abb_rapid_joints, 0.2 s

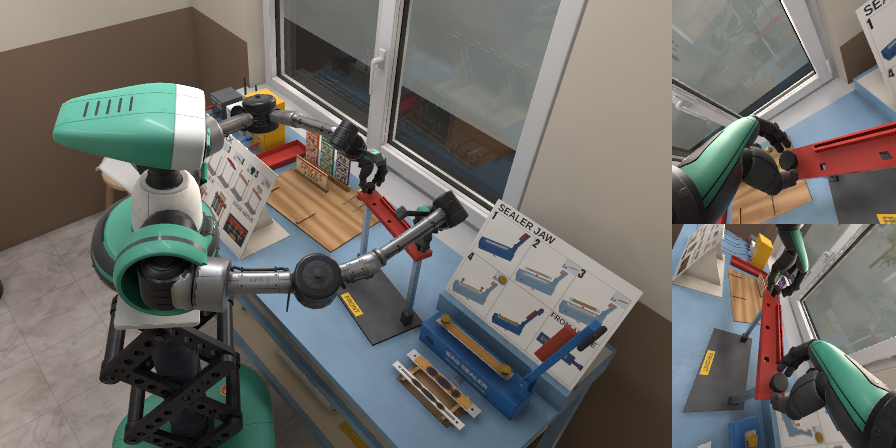R joints 90 11 -63 41 99 -83 -57, 620 -30 322, 0 1 -100, 9 100 1, 33, tips 15 23 124, 24 71 126, 6 71 125, -10 40 63, -21 40 57. L joints 85 46 -70 106 49 -104 86, 537 206 323, 0 -1 -100, -80 -60 0, 34, tips 16 -22 125, 24 -70 125, 7 -71 126, -10 -41 64, -22 -39 58. Torso joints 296. Base. Camera 202 -1042 1317, 14 73 -66, 99 -15 4
T_ROB_R: MoveAbsJ [89.7,11.4,-63.0,41.1,98.7,-83.0,-57.4], vmax, fine, tool0;
T_ROB_R: g_MoveTo 32.6;
T_ROB_R: Set_thumb [14.8,23.0,124.0];
T_ROB_R: Set_index [23.5,70.7,125.5];
T_ROB_R: Set_middle [6.3,70.6,125.0];
T_ROB_R: Set_ring [-9.5,40.5,62.8];
T_ROB_R: Set_little [-21.4,39.7,57.4];
T_ROB_L: MoveAbsJ [85.1,46.3,-69.9,106.3,49.4,-104.3,85.6], vmax, fine, tool0;
T_ROB_L: g_MoveTo 33.6;
T_ROB_L: Set_thumb [15.6,-22.1,124.6];
T_ROB_L: Set_index [23.8,-70.2,125.1];
T_ROB_L: Set_middle [6.7,-71.1,125.7];
T_ROB_L: Set_ring [-9.7,-40.8,64.4];
T_ROB_L: Set_little [-21.5,-39.1,58.2];
Set_torso [296.1];
Set_base [0.0,0.0,0.0];

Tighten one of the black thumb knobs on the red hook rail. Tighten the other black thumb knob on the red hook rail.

T_ROB_R: MoveAbsJ [90.3,10.2,-62.9,38.7,98.9,-84.3,-59.8], vmax, fine, tool0;
T_ROB_R: g_MoveTo 32.2;
T_ROB_R: Set_thumb [15.0,23.2,124.0];
T_ROB_R: Set_index [23.5,70.7,124.7];
T_ROB_R: Set_middle [6.3,70.7,125.0];
T_ROB_R: Set_ring [-9.5,40.4,64.1];
T_ROB_R: Set_little [-21.2,39.3,58.5];
T_ROB_L: MoveAbsJ [85.2,45.5,-70.1,105.6,49.2,-106.0,86.6], vmax, fine, tool0;
T_ROB_L: g_MoveTo 32.9;
T_ROB_L: Set_thumb [15.8,-21.9,124.5];
T_ROB_L: Set_index [23.7,-69.9,125.1];
T_ROB_L: Set_middle [6.7,-70.3,125.6];
T_ROB_L: Set_ring [-9.7,-40.8,65.4];
T_ROB_L: Set_little [-20.9,-38.8,59.8];
Set_base [0.0,-0.1,0.0];
